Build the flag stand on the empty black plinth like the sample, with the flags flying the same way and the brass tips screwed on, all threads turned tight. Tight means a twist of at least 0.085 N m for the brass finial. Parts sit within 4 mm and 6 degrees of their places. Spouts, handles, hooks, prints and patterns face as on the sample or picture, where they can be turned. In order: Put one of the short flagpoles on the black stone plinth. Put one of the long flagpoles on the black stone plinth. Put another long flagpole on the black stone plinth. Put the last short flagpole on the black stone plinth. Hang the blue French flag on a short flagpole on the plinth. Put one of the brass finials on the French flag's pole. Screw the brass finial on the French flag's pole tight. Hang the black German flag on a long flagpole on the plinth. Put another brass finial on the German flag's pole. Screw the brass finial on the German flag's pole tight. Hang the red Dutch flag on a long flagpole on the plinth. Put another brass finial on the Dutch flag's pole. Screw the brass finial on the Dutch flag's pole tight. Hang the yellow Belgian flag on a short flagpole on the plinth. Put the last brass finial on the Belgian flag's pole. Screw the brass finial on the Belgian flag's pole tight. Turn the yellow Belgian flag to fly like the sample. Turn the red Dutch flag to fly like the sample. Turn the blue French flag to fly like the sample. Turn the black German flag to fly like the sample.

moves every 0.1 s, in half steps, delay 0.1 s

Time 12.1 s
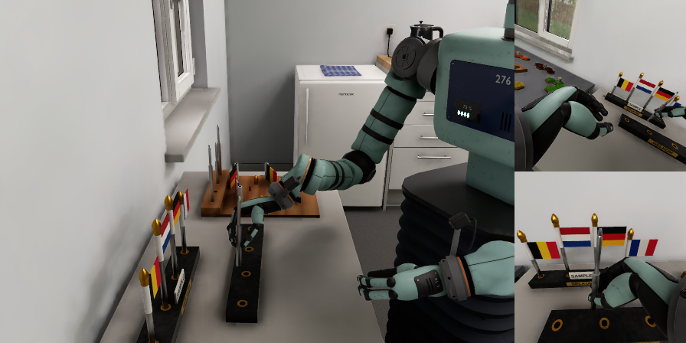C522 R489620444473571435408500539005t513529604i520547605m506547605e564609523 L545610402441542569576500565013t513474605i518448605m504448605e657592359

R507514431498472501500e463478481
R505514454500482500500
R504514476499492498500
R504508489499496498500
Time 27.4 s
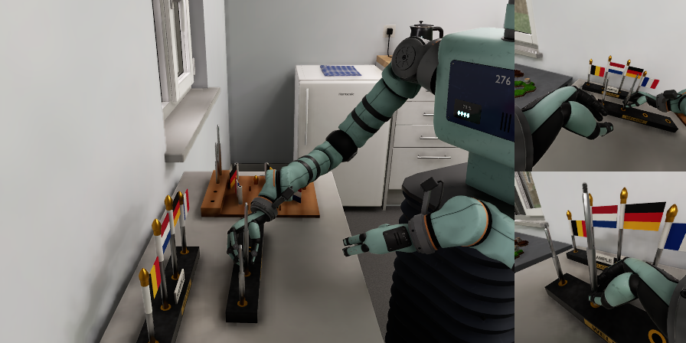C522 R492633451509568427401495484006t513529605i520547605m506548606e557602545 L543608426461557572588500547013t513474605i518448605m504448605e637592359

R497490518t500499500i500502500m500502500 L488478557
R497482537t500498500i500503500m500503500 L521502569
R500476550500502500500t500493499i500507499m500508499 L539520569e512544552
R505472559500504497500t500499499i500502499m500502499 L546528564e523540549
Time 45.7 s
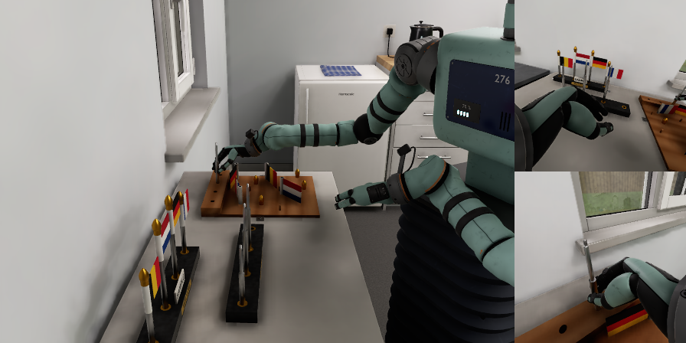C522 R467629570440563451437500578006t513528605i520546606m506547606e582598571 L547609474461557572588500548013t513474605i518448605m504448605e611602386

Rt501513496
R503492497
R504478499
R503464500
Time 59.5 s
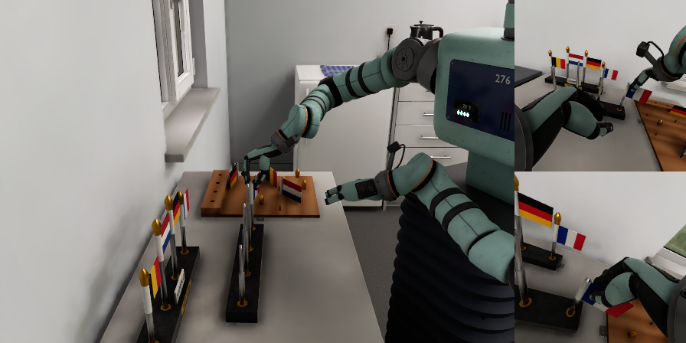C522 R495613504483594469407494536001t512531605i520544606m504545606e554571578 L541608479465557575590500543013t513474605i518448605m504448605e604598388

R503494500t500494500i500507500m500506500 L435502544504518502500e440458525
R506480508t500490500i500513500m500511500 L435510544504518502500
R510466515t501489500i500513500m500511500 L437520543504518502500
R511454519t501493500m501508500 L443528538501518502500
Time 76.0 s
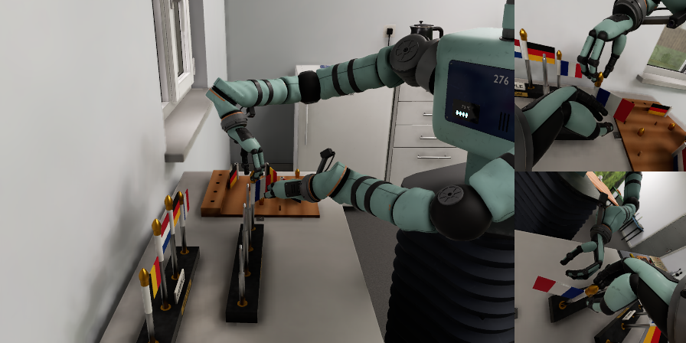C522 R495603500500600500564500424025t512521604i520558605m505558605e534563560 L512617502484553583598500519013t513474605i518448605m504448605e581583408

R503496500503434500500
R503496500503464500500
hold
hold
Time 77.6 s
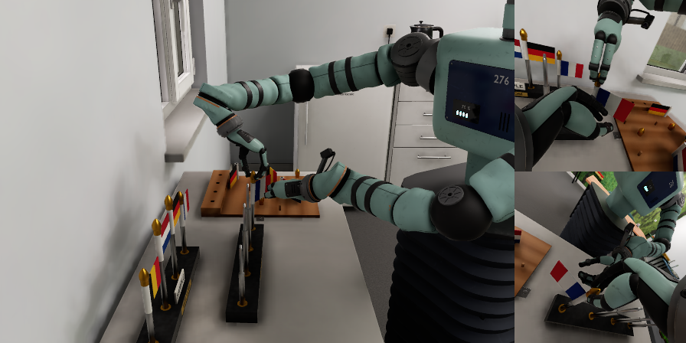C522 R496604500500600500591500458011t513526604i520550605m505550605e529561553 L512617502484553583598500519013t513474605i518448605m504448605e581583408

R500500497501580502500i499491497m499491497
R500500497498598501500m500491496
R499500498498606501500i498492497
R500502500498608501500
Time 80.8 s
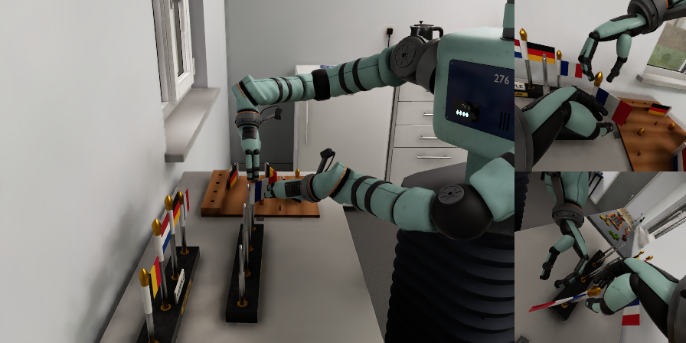C522 R496604500499600501507501400026t512520604i520558605m506559605e544565572 L512617502484553583598500519013t513474605i518448605m504448605e581582408

R502496499502390499500
R502496499503394500500
R502496499503412500500
R503496500503434500500
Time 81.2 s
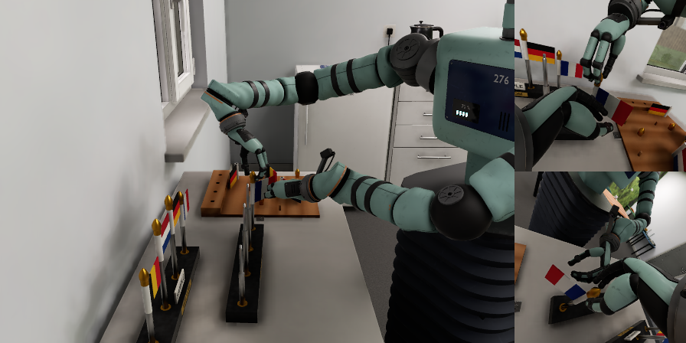C522 R496604500500600500578500437026t512520604i520558605m506559605e532563557 L512617502484553583598500519013t513474605i518448605m504448605e581582408

R503496500501464502500
hold
hold
hold
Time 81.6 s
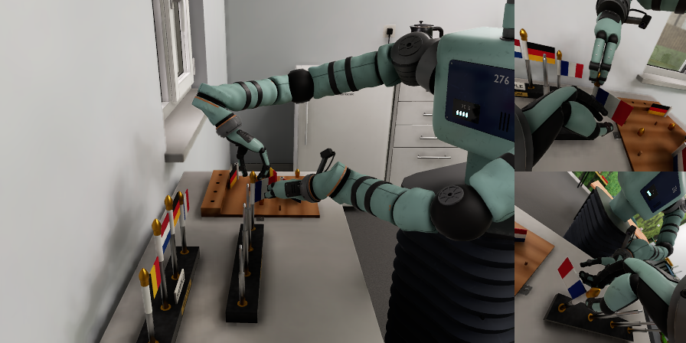C522 R495604500500600500593500464026t512520604i520558605m506559605e528561551 L512617502484553583598500519013t513474605i518448605m504448605e581582408

Rt500503500i500499500m500498500
R503496497502500499500t500505500i500493500m500492500
Rt500505500i500491500m500495500
R503496497500502500500t500504500i500497500m500495500
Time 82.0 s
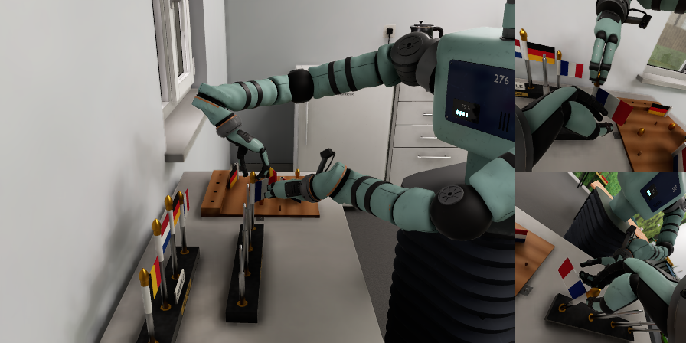C522 R496604500500600500593500464021t513522604i520556605m506556605e528560551 L512617502484553583598500519013t513474605i518448605m504448605e581582408

Rt500504500i500497500m500496500
R503498500501504502500t500504500
R503498500501508502500t500501500i500499500m499500500
R503500500500514500500t501506498i499499499m499498498
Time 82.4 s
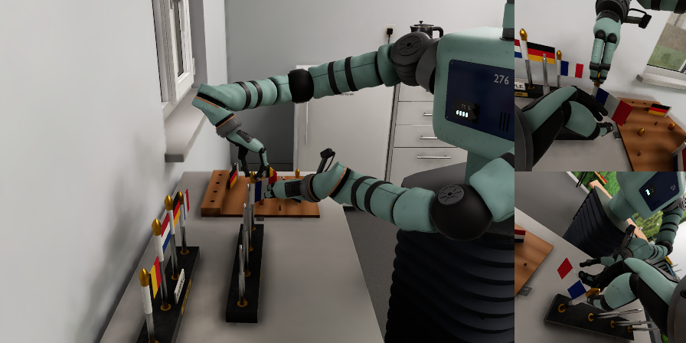C522 R495604500500600501593500463012t513526605i520551605m506551605e528560551 L512617502484553583598500519013t513474605i518448605m504448605e581582408

R502502499500534500500t501512496i499496498m499494497
R500500497500558500500t502516494i498493498m500492497
R500500497500580500500e536526546
R500500497498598501500i499493498m500492497
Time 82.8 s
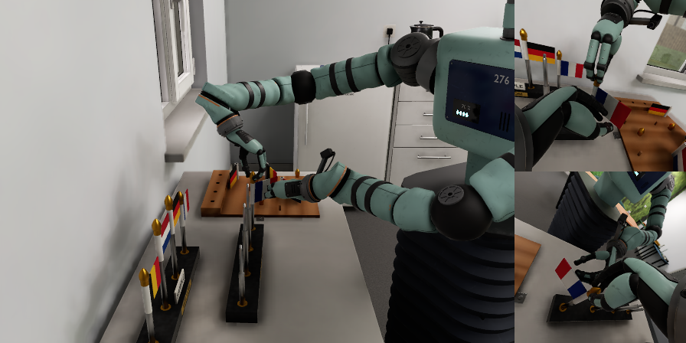C522 R495604500500600501584501445010t512528604i520550604m505551604e531562556 L512617502484553583598500519013t513474605i518448605m504448605e581582408

R502500499500606503500
R501500502500606503500
R502500499498606501500
R502500499498606501500e545496548
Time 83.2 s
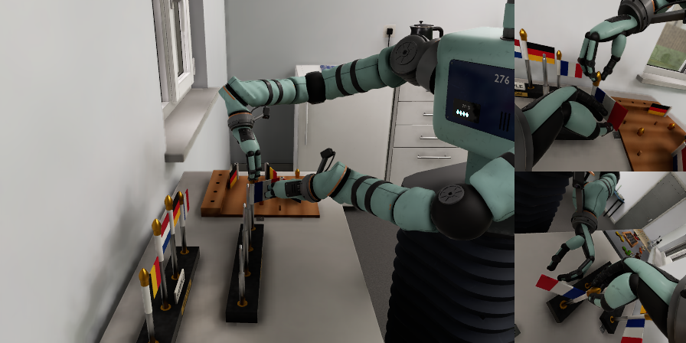C522 R495604499500600502525502403009t513528604i520550605m506550605e542565570 L512617502484553583598500519013t513474605i518448605m504448605e581582408

R503500500498606501500
R504500499498606501500
R503500497500606500500e504510499
R503500497501606502500
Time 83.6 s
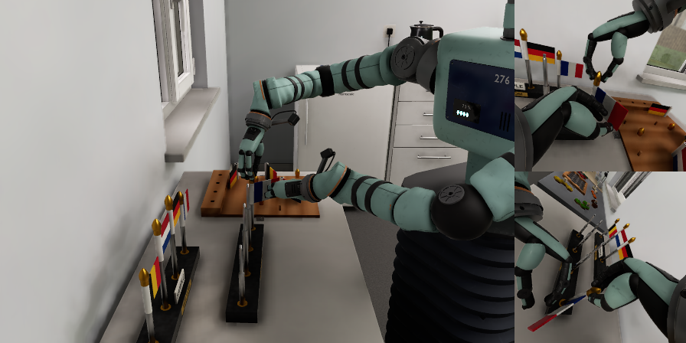C522 R495604499500600501439501421009t513528604i520549605m506550605e550562578 L512617502484553583598500519013t513474605i518448605m504448605e581582408

R502502499500608503500
R502500499500608503500
R502500499501608502500
R503502497501604502500t501511497i499495499m499495498
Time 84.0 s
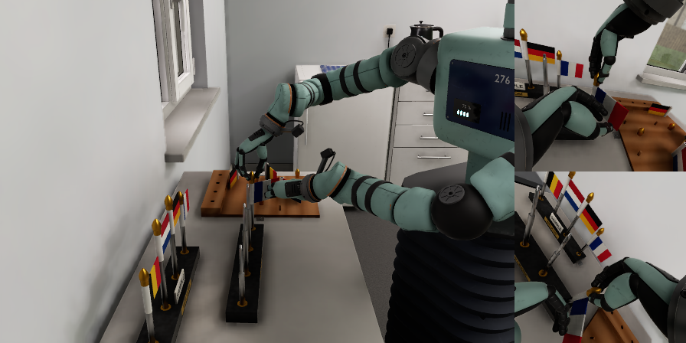C522 R495604499501600500400501490009t513528604i520549605m506550604e545568571 L512617502484553583598500519013t513474605i518448605m504448605e581582408

R503500497501580502500t500504499i500498499m500498499
R502498499503550500500t500499500i500501500m500501500
R503496500503524500500i500502500
R506494500503502500500t501499500i500503500m500502500
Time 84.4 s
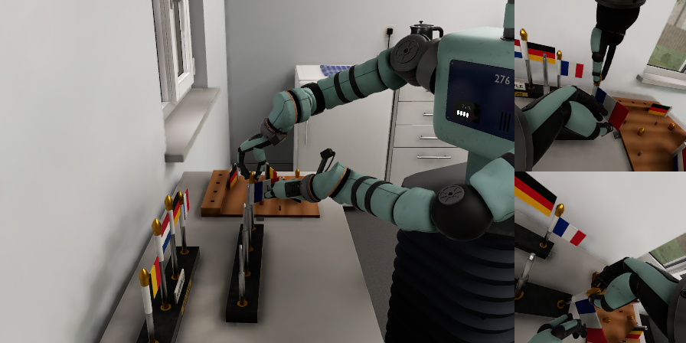C522 R495604499500600500411500545010t512527604i520549604m505550605e537571559 L512617502484553583598500519013t513474605i518448605m504448605e581582408

R507492502500480500500t501498500i500503500m500502500
R508494501500462500500t501495500i500506500m500506500
R508496501502432499500t500495500
R504496499500404500500i500504500
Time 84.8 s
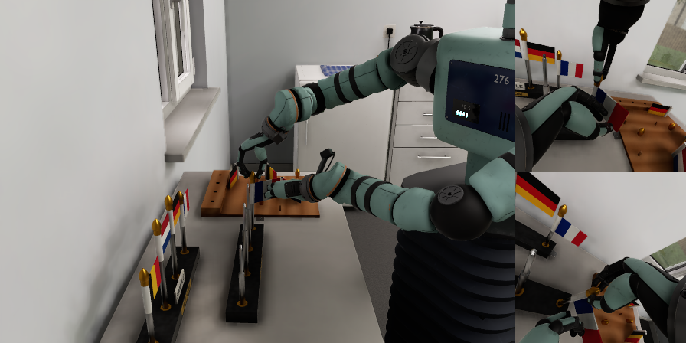C522 R496604500500600500407500537017t513524604i520554605m505554605e539572562 L512617502484553583598500519013t513474605i518448605m504448605e581582408

R503496500500392500500i500502501
R501496502500390500500
R500496500497390500500m500501500e530470542
R500494497497392500500
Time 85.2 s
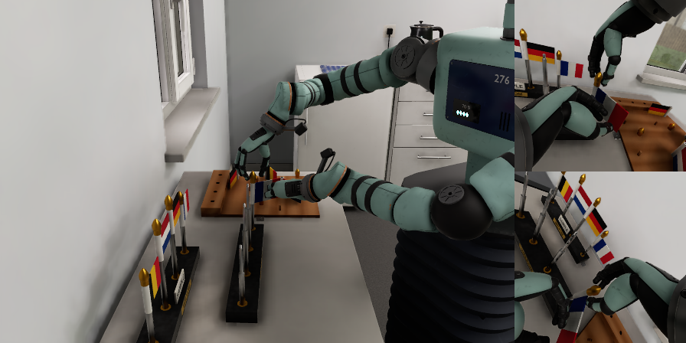C522 R496604500501600502408501461024t512521604i521558605m505558605e549567576 L512617502484553583598500519013t513474605i518448605m504448605e581582408

R502496499499392498500
R500496500499392498500e483504483
R500496500499392498500
R502496499499390498500
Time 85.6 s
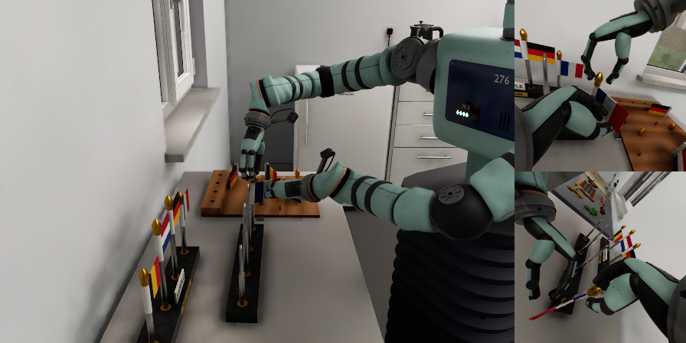C522 R496604500500600502457502410025t512521604i520558606m506559605e549564577 L512617502484553583598500519013t513474605i518448605m504448605e581582408

R503496497499390498500
R503496497500390500500
R502494499500390500500t500499501
R502494499502394499500
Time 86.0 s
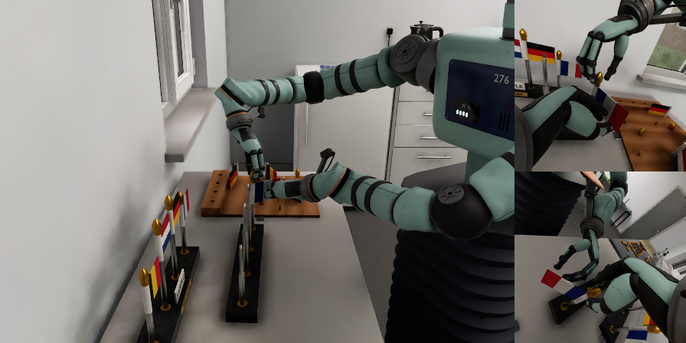C522 R496604500500600500547500412025t512521604i520558606m506559605e538565565 L512617502484553583598500519013t513474605i518448605m504448605e581582408

R502496499503412500500
R502496499501434502500
R503496500501464502500
hold
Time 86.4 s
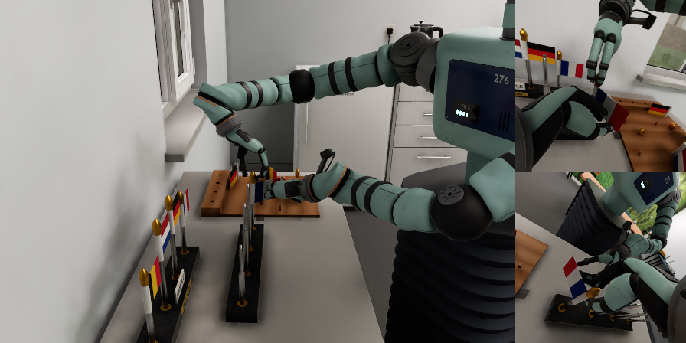C522 R495604500500600500589500455026t512520605i520558606m506559605e529561552 L512617502484553583598500519013t513474605i518448605m504448605e581582408

hold
hold
R503496497t500504500i500496500m500498501
Rt500507500i500494500m500492501
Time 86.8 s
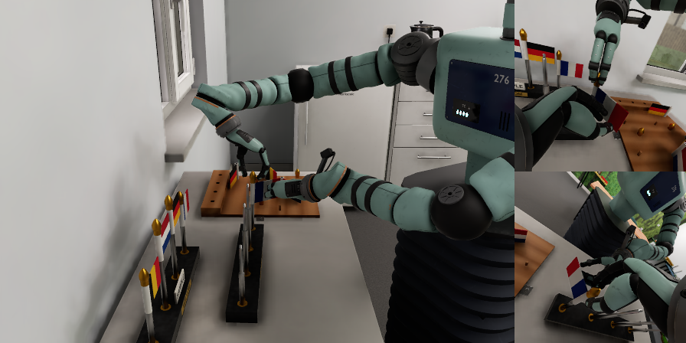C522 R495604500500600500593500464026t512520605i520558606m506559605e528560551 L512617502484553583598500519013t513474605i518448605m504448605e581582408

Ri500494500m500495500
R504498499t500506500i499494500m500494500
R504498499500502500500t501504499i499497499m500498499
R504496499500504500500t501509497i499495498m500495498
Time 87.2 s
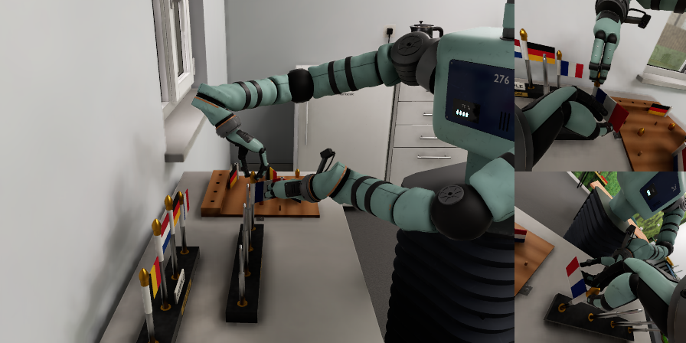C522 R495604500500600500593500464013t512526605i520552606m506553606e528560551 L512617502484553583598500519013t513474605i518448605m504448605e581582408

R502498499500508500500t502515495i499493498m499493497
R502500499500514500500t502517494i499492497m499492497
R502500499501534502500i498491497e513520515
R502500499501556502500t502516494m500492497
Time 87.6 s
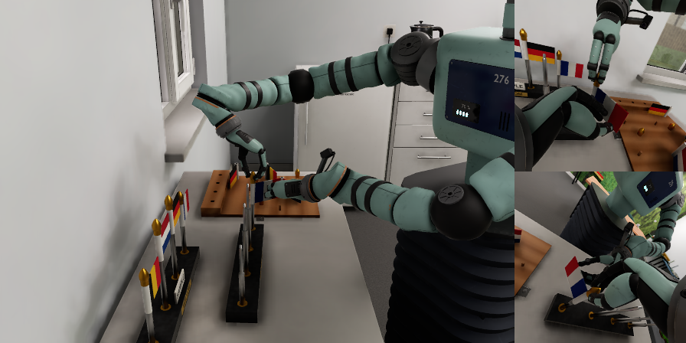C522 R495604500500600500591500458009t512529604i520550605m505550605e529561552 L512617502484553583598500519013t513474605i518448605m504448605e581582408

R500500497500580500500
R500502497498598501500
R500502500498606501500
R501500502498608501500
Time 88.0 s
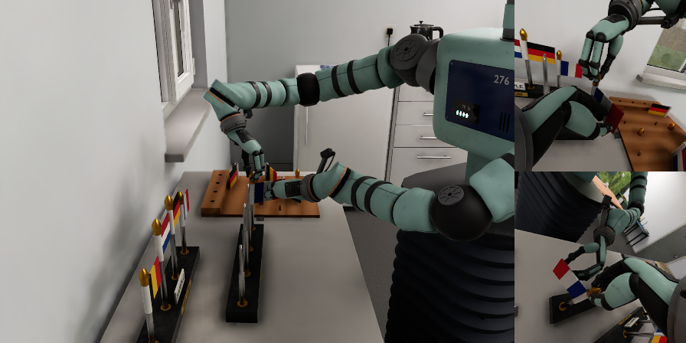C522 R495604499500600501554501416009t512529604i520550605m505550605e536565562 L512617502484553583598500519013t513474605i518448605m504448605e581582408

R502502499501608502500e554502559
R502502499501608502500
R502502499498606501500e535490539
R504502499498606501500
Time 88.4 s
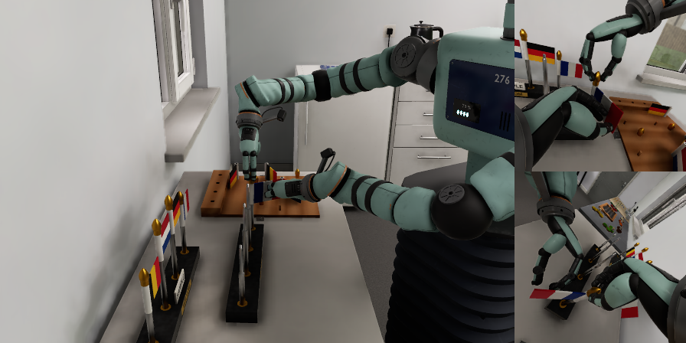C522 R495604499500600502475502403009t512529604i520550605m505550605e547564575 L512617502484553583598500519013t513474605i518448605m504448605e581582408

R504502499498606501500e508508504
R502502499500606503500
R502502499500608503500
R502502499500608503500
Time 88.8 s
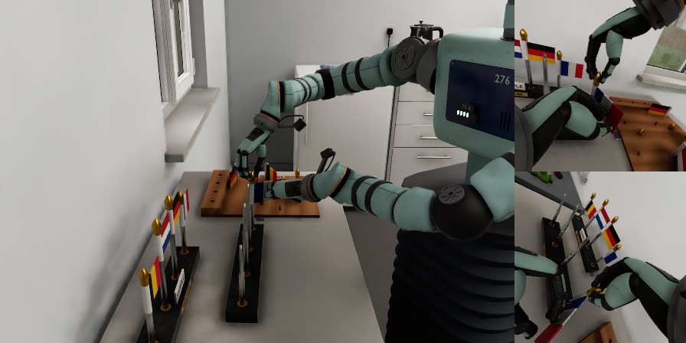C522 R495604499501600501418501442009t512528604i520550605m505550605e549565576 L512617502484553583598500519013t513474605i518448605m504448605e581582408

R502502499501608502500
R503502497501604502500t502512496i499494498m500494498
R503500497501580502500t501504499i500498499m500498499
R502500499501550502500t500499500i500501500m500501500
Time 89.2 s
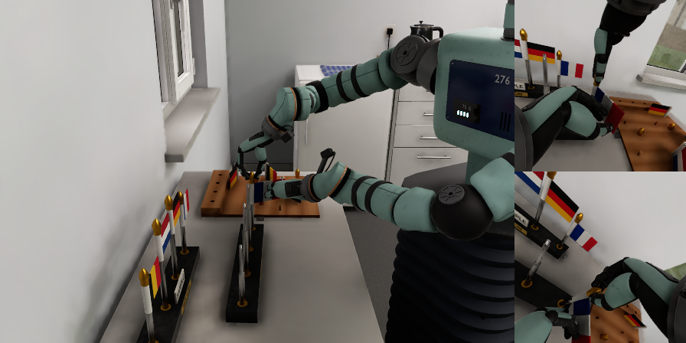C522 R495604499500600500404500529009t511528604i520549605m505550605e540572563 L512617502484553583598500519013t513474605i518448605m504448605e581582408

R503498500503524500500t500499500i500502500
R506494500503502500500t500499500i500502500m500502500
R507492502500482500500t501498500i500503500m500502500e515514508
R508494501500462500500t501495500i500506500m500506500
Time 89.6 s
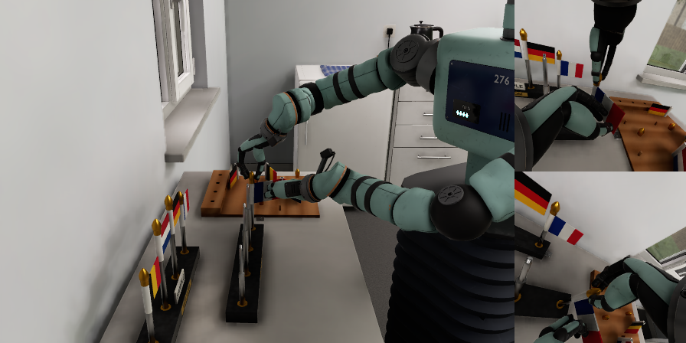C522 R495604499500600501413499549013t511526604i520551605m505552605e537571558 L512617502484553583598500519013t513474605i518448605m504448605e581582408

R508496501502434499500t501494500i500506500m500506500
R506498500502408499500t501496500
R503496500500396500500
R502494499498392501500
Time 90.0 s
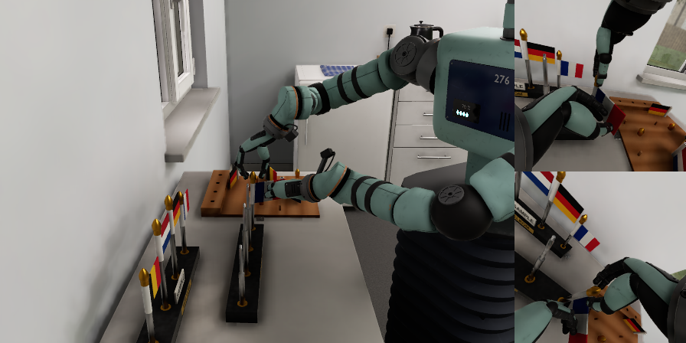C522 R496604500501600501400501504024t512521604i520557605m505558605e544572568 L512617502484553583598500519013t513474605i518448605m504448605e581582408

R500496500499394498500
R500496500499394498500e516476526
R500496500499394498500
R502496499499394498500
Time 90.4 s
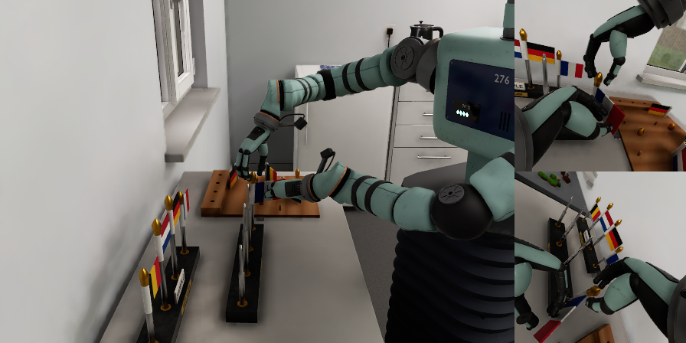C522 R496604500500600502429501430025t512521604i520558605m505559605e551565578 L512617502484553583598500519013t513474605i518448605m504448605e581582408

R502496499499394498500e471512469
R502496499499394498500
R500496497499394498500
R500494497500394500500
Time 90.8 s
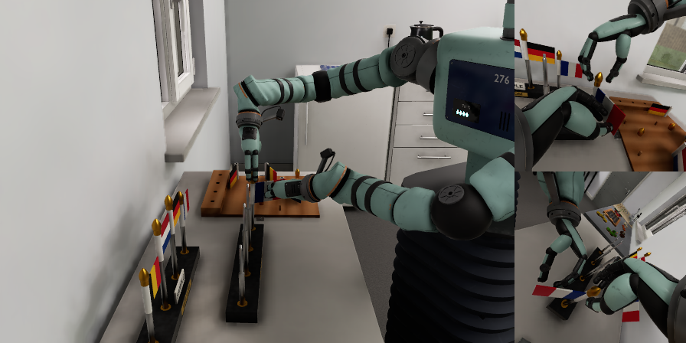C522 R496604500500600501502501400025t512521604i520558605m505559605e545566572 L512617502484553583598500519013t513474605i518448605m504448605e581582408

R503496497500394500500
R504496499502398499500
R503496500503414500500
R502496499501434502500
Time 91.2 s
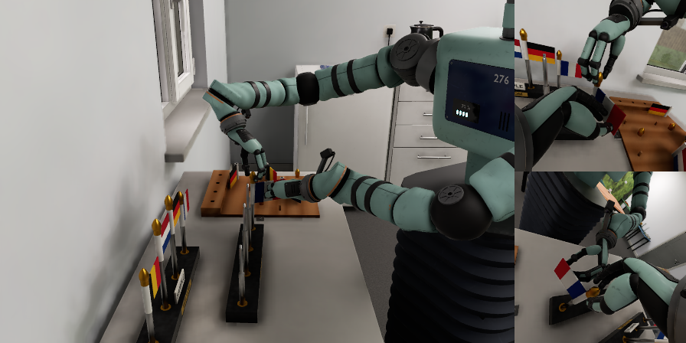C522 R495604500501600500572499431025t512521604i520558605m505559605e533564558 L512617502484553583598500519013t513474605i518448605m504448605e581582408

R503496500501464502500
R503496500
hold
hold
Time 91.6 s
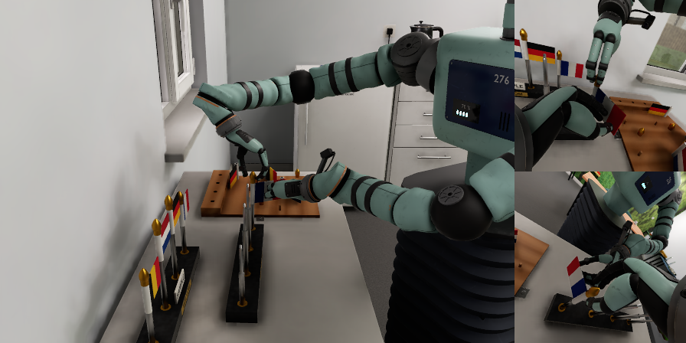C522 R495604500500600500590500456025t512521604i520558605m505559605e529561552 L512617502484553583598500519013t513474605i518448605m504448605e581582408

hold
hold
hold
R506496498
hold
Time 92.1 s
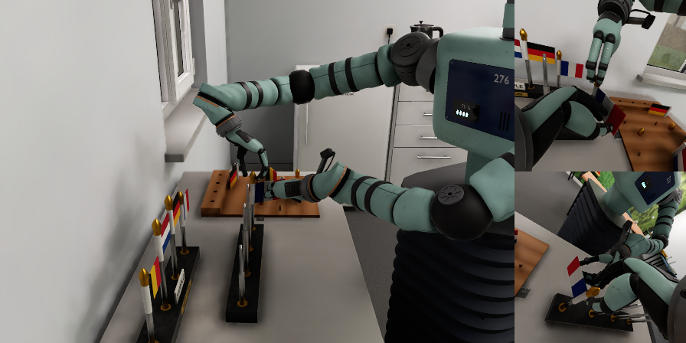C522 R495604500500600500590500456025t512521604i520558605m505559605e529561552 L512617502484553583598500519013t513474605i518448605m504448605e581582408

hold
hold
R503498500500498500500t500505500i500497500m500495500
hold
R503496500500500500500t500505500i500497500m500495500
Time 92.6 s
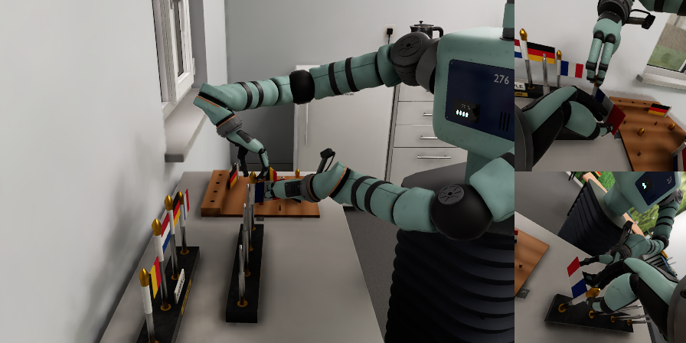C522 R496604500500600500590500457021t512523604i520557605m505556605e529561552 L512617502484553583598500519013t513474605i518448605m504448605e581582408

R503496500500502500500t500504500i500497500m500495500
Rt500504500i500497500m500495500
R503496500500502500500t500504500i500496500m500495500
Rt500499500i500496500m500501500
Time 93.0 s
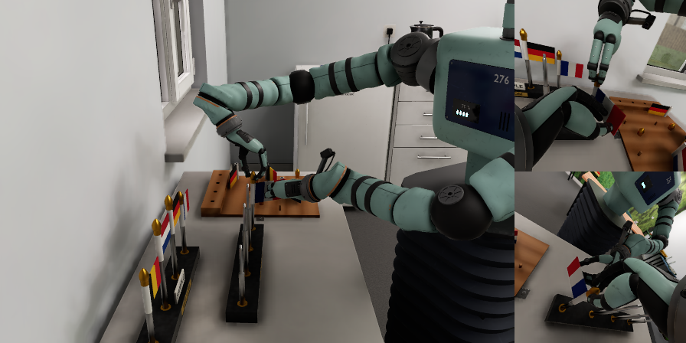C522 R495604500500600500590500456013t513527605i520553605m505551606e529561552 L512617502484553583598500519013t513474605i518448605m504448605e581582408

R502498499500504500500i500496501m500501500
R503500497500508500500t500502499i500499500m500498499
R503500497500514500500t501513497i499497499m500493498
R500500497501532502500t502520493i499494497m499490496
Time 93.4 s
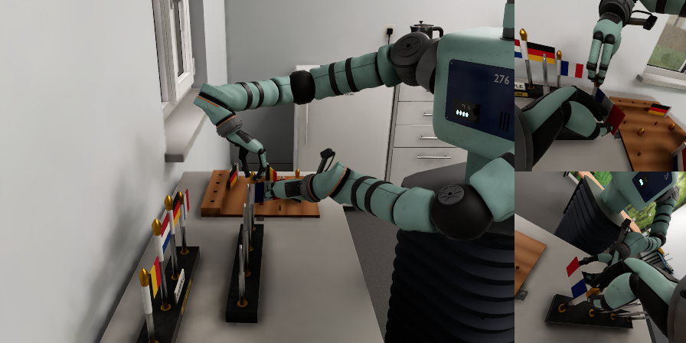C522 R496604500500600500588500452012t512526604i520550606m506551605e530562553 L512617502484553583598500519013t513474605i518448605m504448605e581582408

R497500497501556502500t502520493i498493497m499490496e523522528
R497500497500580500500t503521492i498491496m499489495
R497500497500598500500t503522491i498490496m499488494
R499500498498606501500t503525489i498489496m499487494
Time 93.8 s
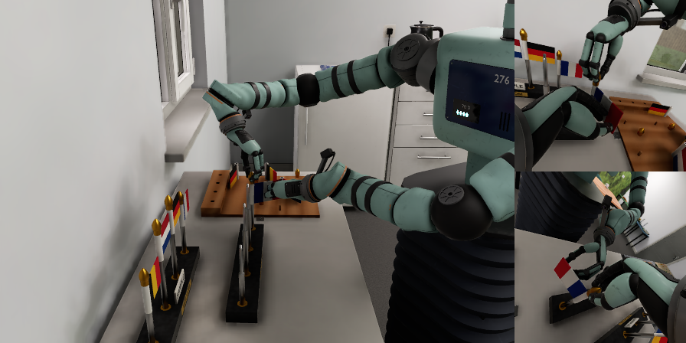C522 R494604499500600501555501416008t513529604i520550605m505550605e535565559 L512617502484553583598500519013t513474605i518448605m504448605e581582408

R502500499500606503500m500487494
R503500500501606502500e549500555
R502500499498606501500i498488495
R502500499498606501500
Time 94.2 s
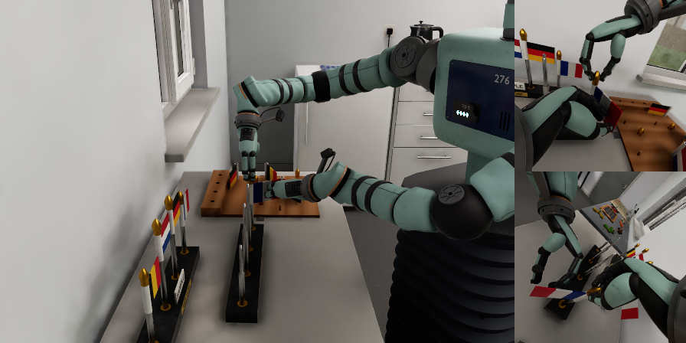C522 R494604499500600502477502403008t513529604i519550605m505549605e545566573 L512617502484553583598500519013t513474605i518448605m504448605e581582408

R504500499498602501500e517498514
R503500497498578501500
R502500499500552503500
R502500499501528502500
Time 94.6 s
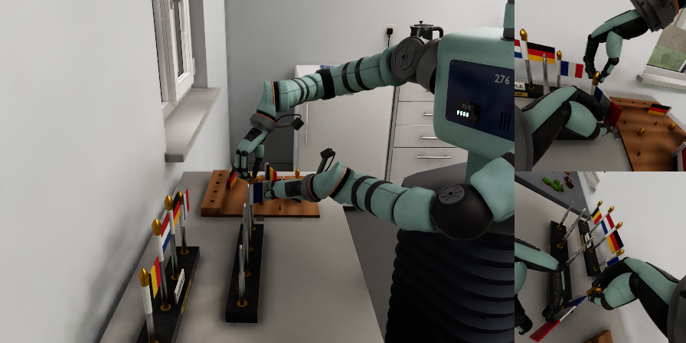C522 R494604499500600500422500437008t513529604i519550605m505549605e549565577 L512617502484553583598500519013t513474605i518448605m504448605e581582408

hold
hold
hold
R504500499500526500500t502521492i499491497m499489495
